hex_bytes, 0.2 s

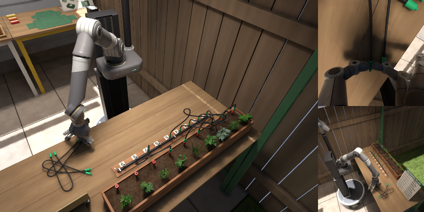R -410 1024 715, -8 100 3, -85 -9 52, 5, tips 0 -16 158, 30 120 161, 0 12 160, -30 121 160. Base. Camera 1873, 3 70 71, 100 -4 0

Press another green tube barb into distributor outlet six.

7FE8037ED800800800FFF80080C8028007BF82F8007E87EF8007E8815800800800
